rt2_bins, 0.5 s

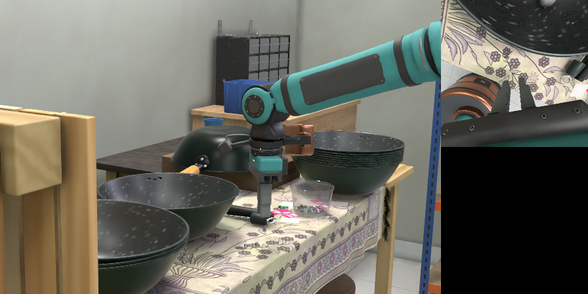R 614 414 80, 0 0 -100, 100 -9 0, 18. Camera -719 845 492, 95 -24 -20, -24 -97 2

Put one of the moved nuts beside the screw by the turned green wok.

0 107 108 177 128 128 128 26
